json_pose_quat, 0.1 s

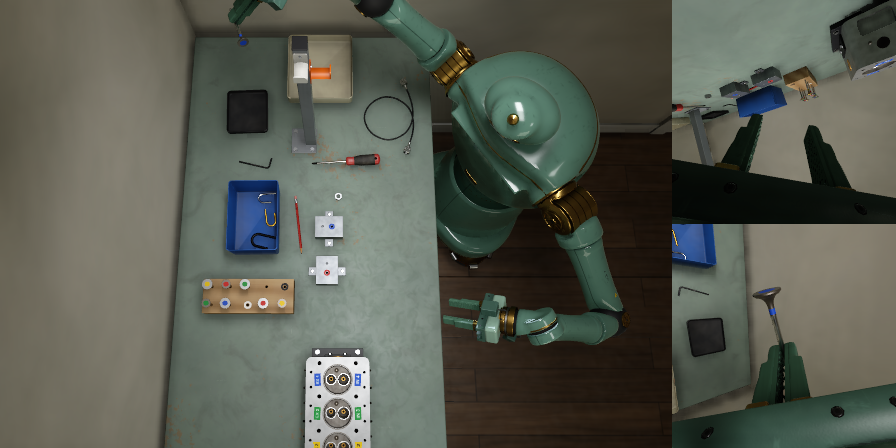R 606 -461 538, 67 -16 -73, 69 -21 69, 4. L 515 283 182, 63 -64 -44, 77 43 47, 45. Base. Camera 801 202 1447, -13 -20 -97, -83 55 0
{"right": {"position": [0.606, -0.461, 0.538], "rotation": [0.286, 0.742, 0.559, 0.236], "gripper": 0.004}, "left": {"position": [0.515, 0.283, 0.182], "rotation": [0.527, 0.530, 0.661, -0.065], "gripper": 0.045}, "base": [0.000, 0.000, 0.000]}

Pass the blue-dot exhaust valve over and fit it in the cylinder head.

{"right": {"position": [0.608, -0.413, 0.560], "rotation": [0.292, 0.735, 0.566, 0.233], "gripper": 0.000}, "left": {"position": [0.518, 0.272, 0.185], "rotation": [0.532, 0.564, 0.629, -0.050]}}
